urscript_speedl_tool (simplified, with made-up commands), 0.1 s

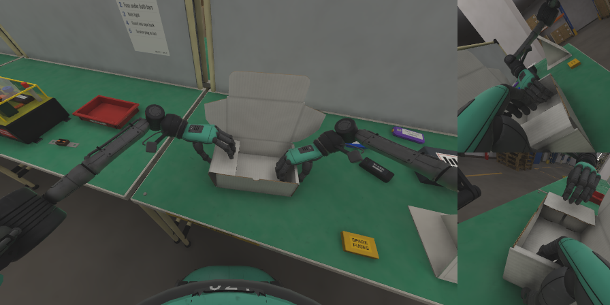R 202 504 291, -14 94 -32, -99 -10 13, 26, tips 15 26 125, 21 67 125, 4 67 125, -13 67 121, -28 70 109. L -26 435 337, 47 87 -13, -87 49 8, 63, tips 15 -6 124, 21 -84 125, 4 -84 125, -12 -86 121, -28 -89 109. Base. Head 0 46. Camera 529, 0 77 63, 100 0 0

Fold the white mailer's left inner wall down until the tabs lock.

right: speedl(in_tool([0.000, 0.000, 0.000, 0.00, 0.00, 0.00]), a=5)
right: rq_move(186)
right: set_thumb([0.000, 0.000, 0.000])
right: set_index([0.000, 0.000, 0.000])
right: set_middle([0.000, 0.000, 0.000])
right: set_ring([0.000, 0.000, 0.000])
right: set_little([0.000, 0.000, 0.000])
left: speedl(in_tool([0.016, 0.022, 0.039, -0.45, 0.47, 0.06]), a=5)
left: rq_move(157)
left: set_thumb([0.009, -0.125, -0.020])
left: set_index([0.000, 0.061, -0.005])
left: set_middle([0.000, 0.034, -0.005])
left: set_ring([0.000, 0.000, 0.000])
left: set_little([0.000, 0.000, 0.000])
set_base([0.000, 0.000, 0.00])
set_head([0.00, 0.00])
